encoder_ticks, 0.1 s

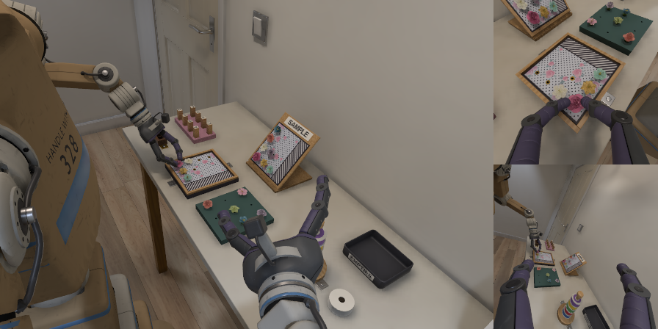R joints -2 53 22 123 -56 33 125, 350 -233 373, 35 93 -7, 86 -29 43, 126, tips 0 -74 146, 0 74 147. L joints -19 51 5 108 -51 -14 131, 335 352 43, 49 -41 -77, -64 -77 0, 15, tips 0 16 146, 0 -16 146. Torso joints 569. Base. Camera 157 -562 718, 33 73 -60, 92 -38 5
2026,2652,2301,3443,1410,2427,3476,126,0,-74,146,0,74,147,1828,2624,2107,3277,1472,1894,3538,15,0,16,146,0,-16,146,569,0,0,2048

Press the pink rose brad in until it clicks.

2026,2652,2300,3443,1410,2427,3475,126,0,-74,146,0,74,147,1854,2643,2092,3252,1448,1931,3513,0,0,13,145,0,-11,145,569,0,0,2048
